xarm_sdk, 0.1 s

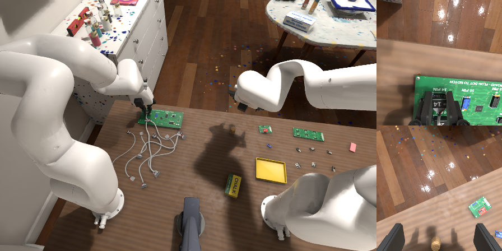R 470 -223 160, 44 -24 -87, -49 -87 0, 89. L 507 250 50, 5 -9 -99, 4 -99 10, 19. Camera -89 4 796, 56 3 -83, 6 -100 0
right.set_servo_cartesian([469.6, -222.6, 159.9, -179.9, -30.1, -29.1])
right.set_gripper_position(845)
left.set_servo_cartesian([507.4, 249.6, 50.5, 174.5, -2.5, 2.5])
left.set_gripper_position(185)

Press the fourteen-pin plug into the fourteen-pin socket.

right.set_servo_cartesian([469.7, -222.6, 159.9, -179.9, -30.1, -29.1])
left.set_servo_cartesian([505.6, 247.8, 51.4, 178.4, -7.2, -4.8])
left.set_gripper_position(0)
